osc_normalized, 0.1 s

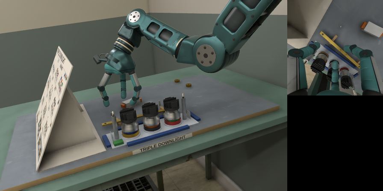R 443 345 928, 3 8 -100, 32 -94 -7, 68, tips 0 -54 153, 31 18 153, -31 18 154. Base. Camera -315 391 1219, 92 -14 -36, -19 -97 -11

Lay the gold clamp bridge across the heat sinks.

[0.000, 0.000, 0.000, 0.000, 0.000, 0.000, 0.11, 0.000, 0.000, 0.000, -0.009, -0.007, 0.001, 0.010, -0.004, 0.003, 0.000, 0.000, 0.000]
